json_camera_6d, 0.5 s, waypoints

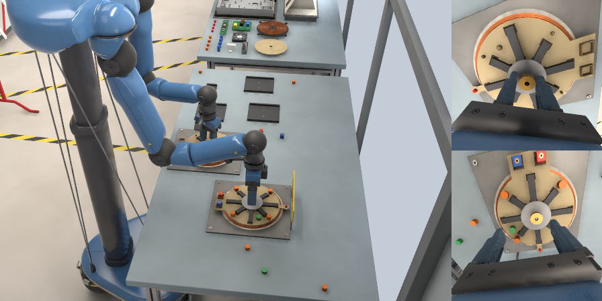R 92 143 1685, 0 76 65, 10 -64 76, 86. L -69 -38 1982, 0 76 65, -82 -37 43, 37. Base. Camera 2174, 0 -76 -65
{"right": {"position": [0.092, 0.143, 1.685], "rotation": [-0.995, -0.061, 0.073, 0.095, -0.644, 0.759], "gripper": 0.086}, "left": {"position": [-0.069, -0.038, 1.982], "rotation": [-0.568, 0.537, -0.624, -0.823, -0.371, 0.430], "gripper": 0.037}, "base": [0.000, 0.000, 0.000]}

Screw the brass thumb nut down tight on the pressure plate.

{"right": {"position": [0.092, 0.143, 1.685], "rotation": [-0.995, -0.061, 0.073, 0.095, -0.644, 0.759], "gripper": 0.086}, "left": {"position": [-0.070, -0.037, 1.982], "rotation": [0.396, 0.598, -0.697, -0.918, 0.261, -0.298], "gripper": 0.037}, "base": [0.000, 0.000, 0.000]}
